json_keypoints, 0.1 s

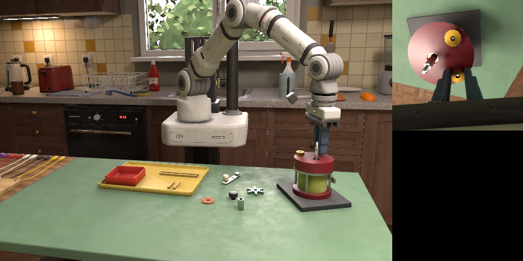R 537 439 134, 0 -1 -100, -95 -31 1, 20. Base. Camera 1568 271 438, -96 -17 -24, -17 99 -2
{"arm": {"points": [537.4, 439.9, 254.5, 556.1, 445.3, 134.4, 517.7, 433.0, 134.6]}, "base": [0.0, 0.0, 0.000]}

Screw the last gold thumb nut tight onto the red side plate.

{"arm": {"points": [537.5, 440.5, 254.3, 547.3, 437.2, 134.3, 527.5, 441.8, 134.3]}, "base": [0.1, 0.0, 0.000]}
